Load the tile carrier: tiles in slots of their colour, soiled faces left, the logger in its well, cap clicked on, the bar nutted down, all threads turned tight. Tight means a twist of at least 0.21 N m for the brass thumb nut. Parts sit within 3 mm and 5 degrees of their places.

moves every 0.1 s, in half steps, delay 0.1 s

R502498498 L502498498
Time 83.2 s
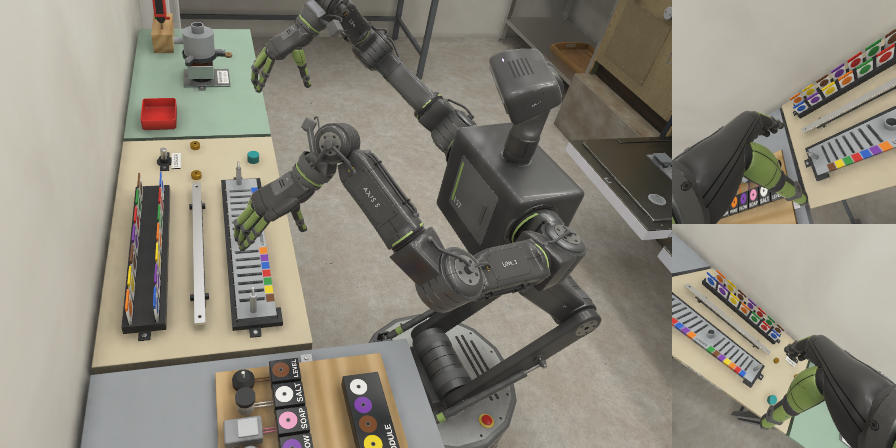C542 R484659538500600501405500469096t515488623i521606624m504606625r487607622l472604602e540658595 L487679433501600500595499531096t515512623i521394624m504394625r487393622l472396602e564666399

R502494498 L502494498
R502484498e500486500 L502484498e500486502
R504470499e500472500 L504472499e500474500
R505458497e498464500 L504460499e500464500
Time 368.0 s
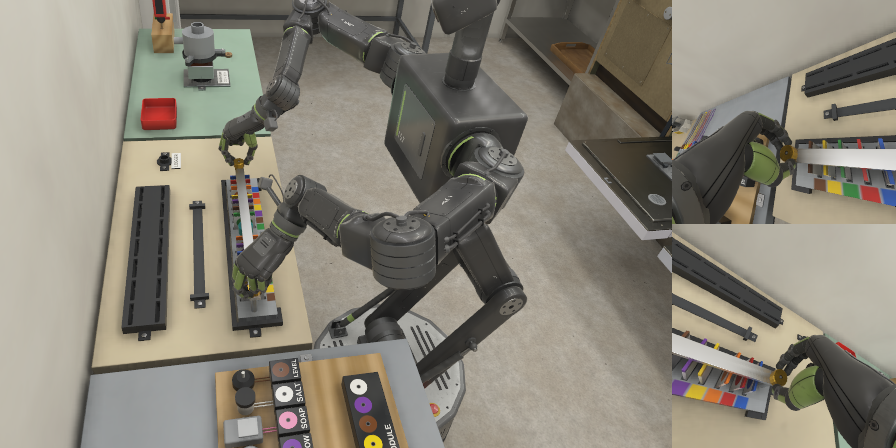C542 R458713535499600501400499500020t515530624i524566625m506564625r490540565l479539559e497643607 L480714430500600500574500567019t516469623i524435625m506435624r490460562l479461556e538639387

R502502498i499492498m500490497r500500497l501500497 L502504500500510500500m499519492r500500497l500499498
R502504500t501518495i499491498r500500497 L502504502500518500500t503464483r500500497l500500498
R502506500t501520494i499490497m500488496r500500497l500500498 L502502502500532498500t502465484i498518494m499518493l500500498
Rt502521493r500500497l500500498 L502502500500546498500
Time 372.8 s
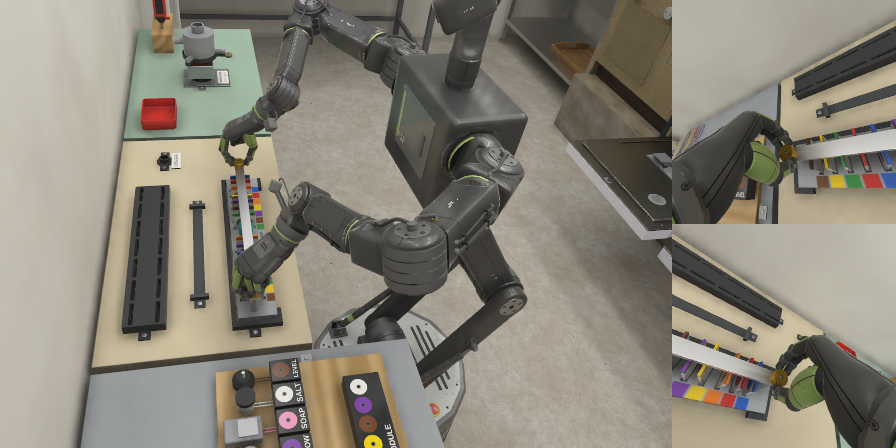C542 R457713535499600500400499500020t515529624i524564625m507564625r490543556l478541551e497643608 L480714429500600500586500551018t518469624i524436625m506436624r490460559l479460553e543639384

L502500502500552500500t497473489i498516495m500512495r500499498
L501500504502552500500t494474490m500510496r500499499l500499499
L501500506502546500500t491475490i498516495m500509496r500499499l500499499
L503500507500538500500t489475490
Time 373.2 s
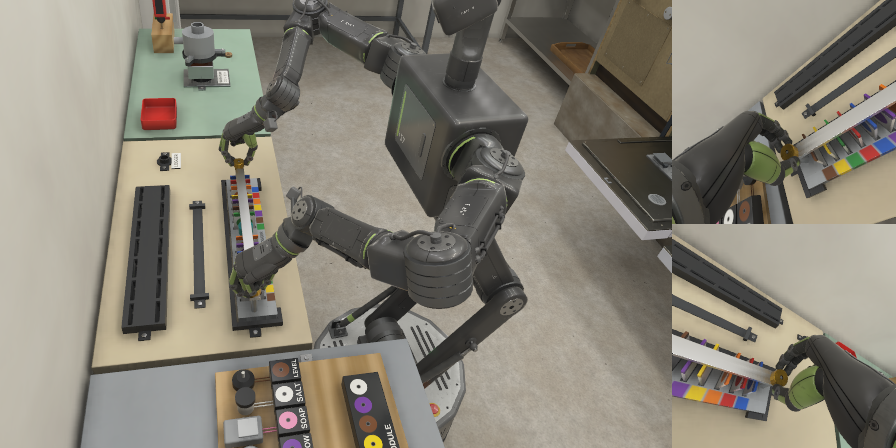C542 R457713534499600500400499500020t515529624i524564625m506564625r490543556l478541551e497643608 L480714429500600500598500518018t524469624i524434626m505438624r490459557l478459551e551639379

L503500507500524500500t488476491m501507497r499499499
Rt500517495 Lt488476490m501508496
Lt487475490
hold
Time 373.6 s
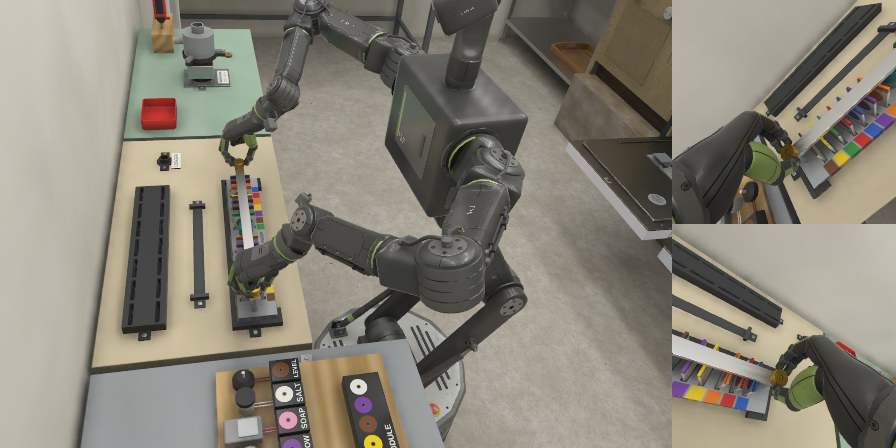C542 R457713534499600500400499500020t515529624i524564625m506564625r490543556l478541551e497643608 L479714429500600500600500502018t524469624i523434626m505438624r489458556l478458551e554638377

Lt494481494i499513496m501506497
Lt496494498i500504499m500502499
L503498507t500501500i500499500m500499500
L501498506502500498500t499503500i500497500m500497500
L501496504502494500500t499505500i500496500m500495500
L501494504500480500500t495508501i500494500m501491501r500500503l501502504
L502496502500464500500t494507501i500497500m501492501r500501504l500501503e475494513
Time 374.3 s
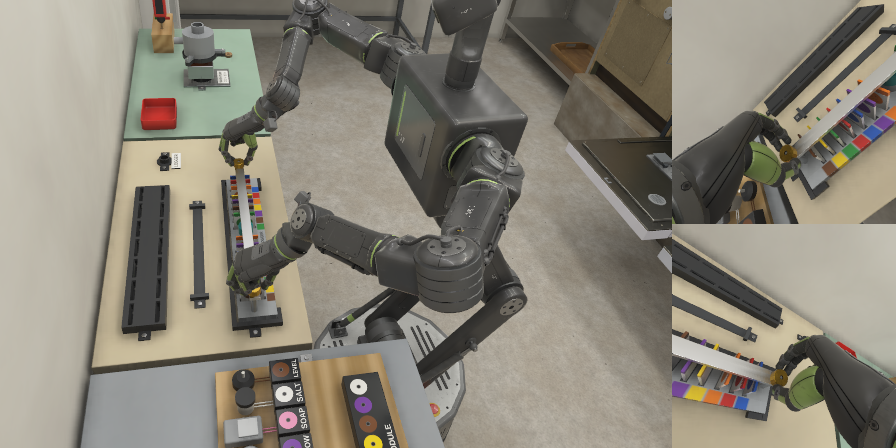C542 R457713535499600500400499500020t515529624i524564625m506564625r490543556l478541551e497643608 L480714429500600500600500506027t523473624i523430626m504433625r489458556l478458551e553639378

L500496502500444500500t494504501m502495501r500502507l501502506
L500494500500428500500t496501500i500501500m501499500r500500504l500501503
L502494500500436500500r500499503l500500503
L502496500500452500500t498500500r500500502l500500502
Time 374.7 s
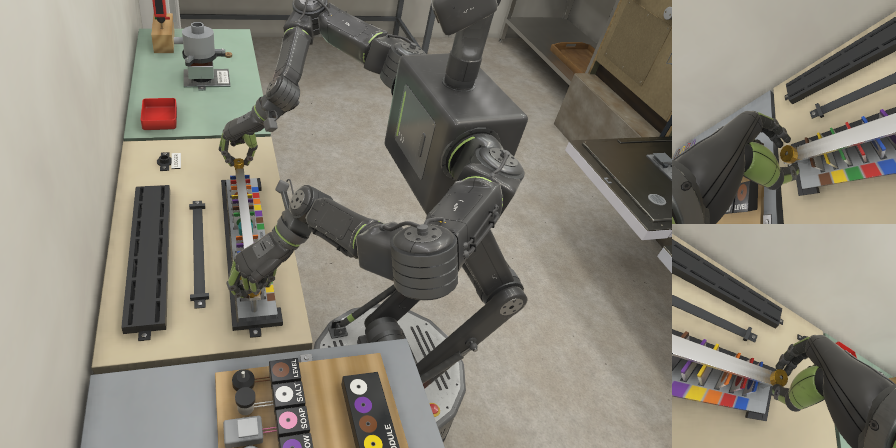C542 R457713535499600500400499500020t515529624i524564625m506563625r490543556l478541551e497643608 L479713429500600501588499548036t516478625i523428626m506427625r490459563l478461557e545638382

L502496500500470500500r500500502
L500496500498486500500l501500501
Lr500501501l501500501
hold
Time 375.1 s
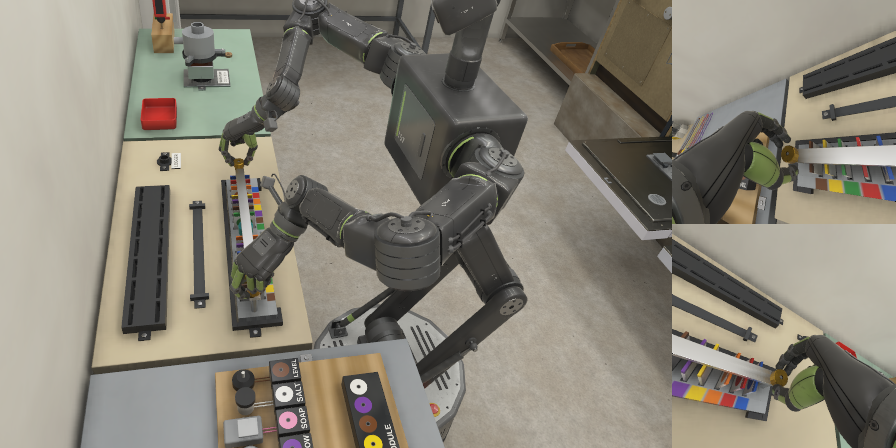C542 R457713535499600500400499500020t515529624i524564625m506564625r490543556l478541551e497643608 L479713429500600500577500564036t515478625i523428626m506428625r490459565l478460559e540638386

Lr500501501
hold
L502498500t500493500i500506500m500506500
L502500500t500489500m500512500
L502502500t500494500i500507500
L502506500i500507500m501500500
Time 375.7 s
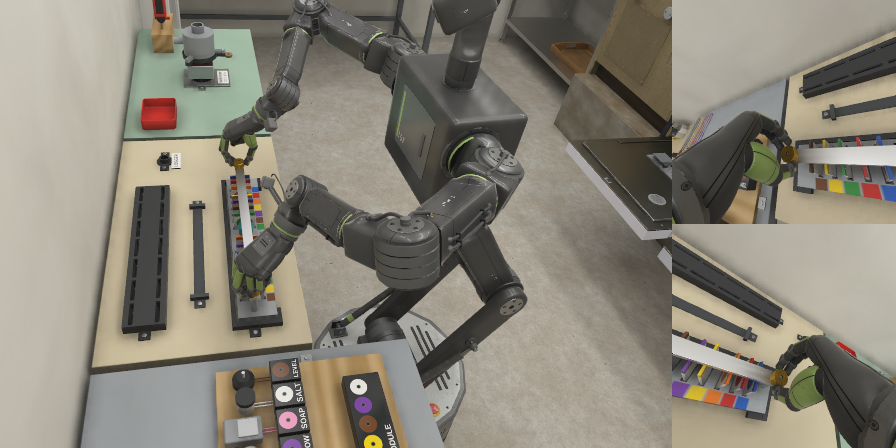C542 R457713535499600500400499500020t515529624i524564625m506564625r490543556l478541551e497643608 L479713429500600500577500564023t515472625i523433626m506434626r490460566l479461559e539638386

L504508501t501485495i499508497m500506496r500500499l500500499
Lt503471489i498513495m499513494r500500497l500500497
L504506501t504467486i498516494m499516493
Lt505467486i498517494m499516493r500500497l501499497
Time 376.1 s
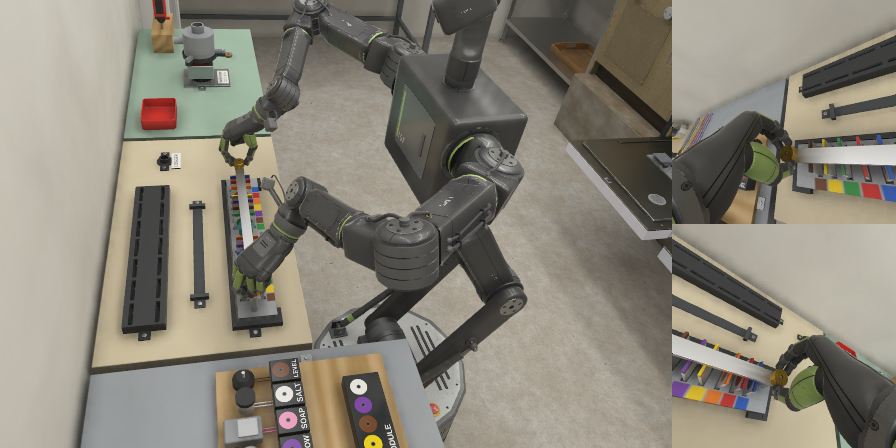C542 R457713535499600500400499500020t515529624i524564625m506564625r490543556l478541551e497643608 L479714430500600500577500564020t514470624i524435625m506435625r490460564l478461557e539639386

L502504498502502498500t505467485i497518494m500517493r500500497
L502504498502506498500l501499498
L502502498500510500500t505469486i496517494m500516493r500499497l500500498
L502502498500520500500t505471487i497516494m500515493l500500498
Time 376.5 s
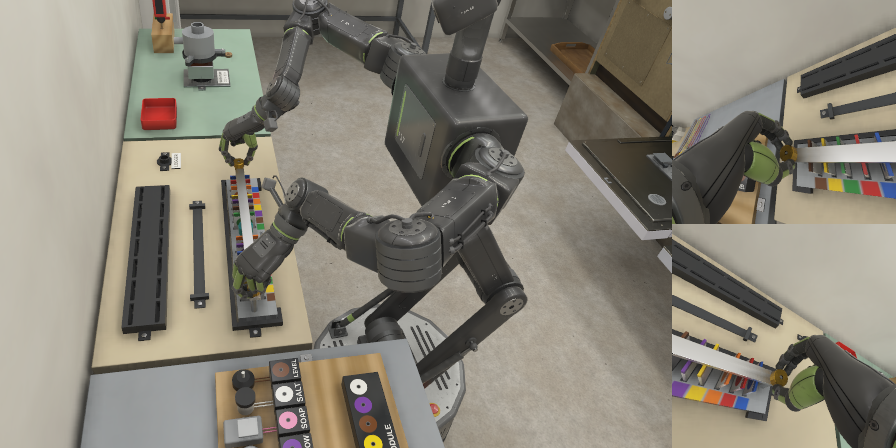C542 R457713535499600500400499500020t515529624i524564625m506564625r490543556l478541551e497643608 L480714430500600500579499561019t514469624i524435625m506435625r490460560l479459555e540639385

L502504498500532500500t504472488i498515495m500514494r500499497l500500498
L502502500500540500500t503473489i498515495l500499498
L502502500500548500500t502472489r500499498e534494480
L502502502500552500500t499472489i497516495l500499499
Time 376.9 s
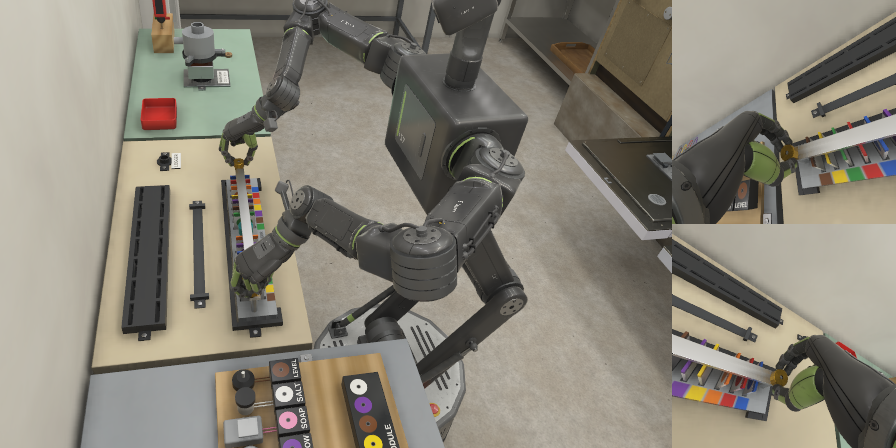C542 R457713534499600500400499500020t515529624i524564625m506564625r490543556l478541551e497643608 L480714429500600500592500540019t519469624i524435625m506437624r490459557l478459552e545639382

L503502505500550500500m500511496r500499499
L503502505500546500500t494472489m500510496r500499499
L503502507502540500500t491473489m500509496
L502502509502524500500
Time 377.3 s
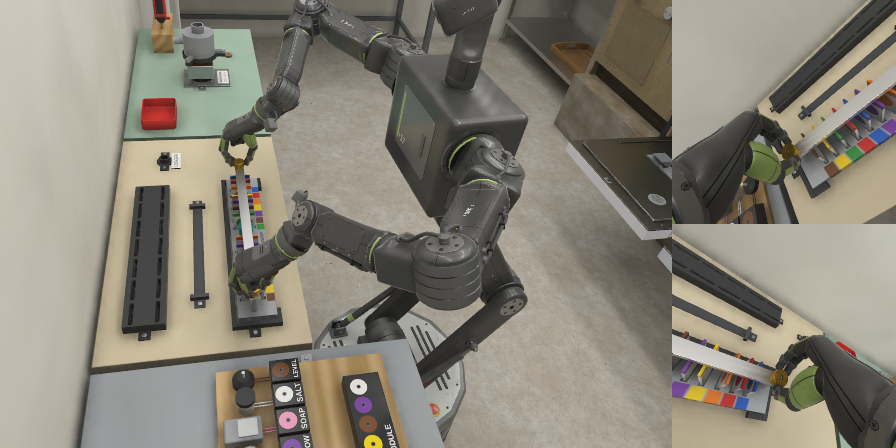C542 R457713534499600500400499500020t515529624i524564625m506564625r490543556l478541551e497643608 L480714428500600500600500507017t525468624i523434626m505439624r490457556l478458551e552638378

L502500509t487475490m501506497
Lt486476490
Lt485477490i499517494
Rt501513497i499494499m500493498 Lt493483494i500512496m501504498
R502504500t500504499i500498499m500498499 Lt496494498i500504499m500501499
Rt500499500i500501500m500501500 Lt500501500i500499500m500499500
R502502500t500497500i500503500m500503500 L502498509t500503500i499497500m500496500
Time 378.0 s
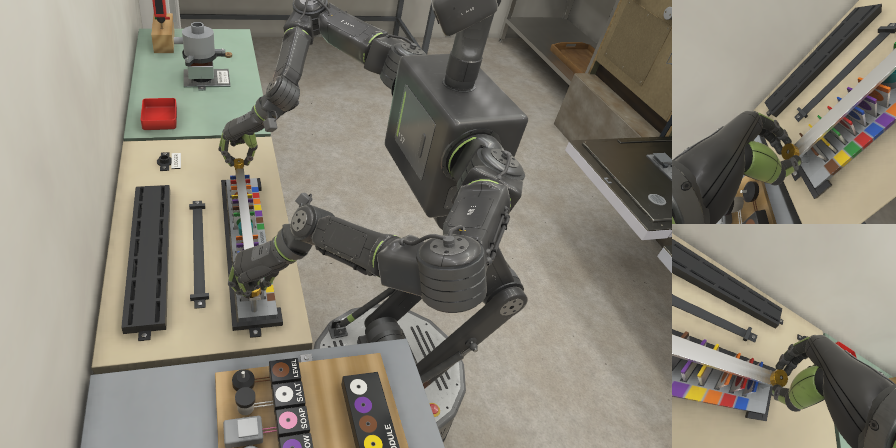C542 R457713534499600500400499500021t515528624i524565625m506564625r490543556l478541551e497643608 L480714428500600500600500502018t526469623i523433626m504440624r490457556l478458551e554638377

R502494498t500495500i500505500m500505500 L503496507t500505500i499495500m500494500
R502468490500494500500t500483500i500517500m500519499r500500503l500500503 L503494507t494518501i500484500m501481501r500500503l501502502
R503448476500488500500t500483500i500516500m500520499r500499503l500499503e496472491 L504488503t492520501m502475501r500501504l500501503
R501460441500478500500t500488500i500512500m500513500r500498507l501498506e474472464 L507456495t492514501i501490500m502483501r500502507l500502506
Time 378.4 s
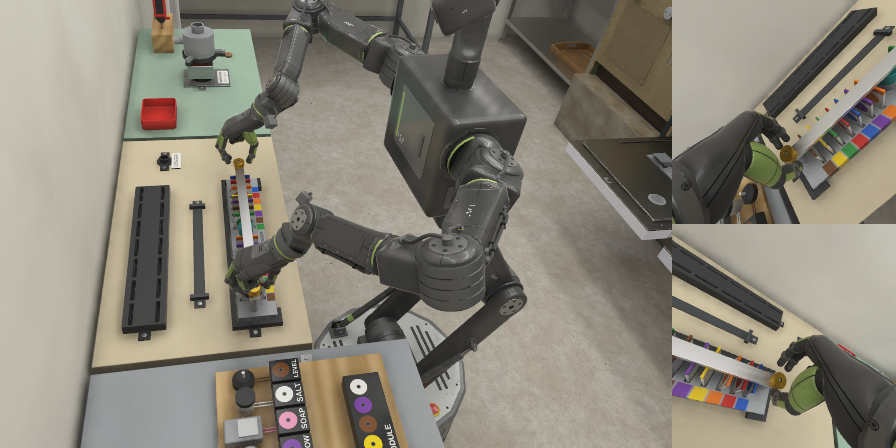C542 R457709533500600500400500497045t514517624i524577625m506577625r490542557l478541553e497642608 L479713430500600500600500500043t523481624i522421626m505426625r490458558l478459552e554638377

R499488414500472500500m500503500r500499504l501499503e456482442 L515422485t495506500m501494500r500501504
R499520431500480500500t501499500l500500503 L535418456500498500500m500501500r499499503l500500503
R501538464500488500500r500500502l500500502 L554430431498496500500m500502500r500500502l501500502
R504530489 L560448432498496500500t499500500r500500502
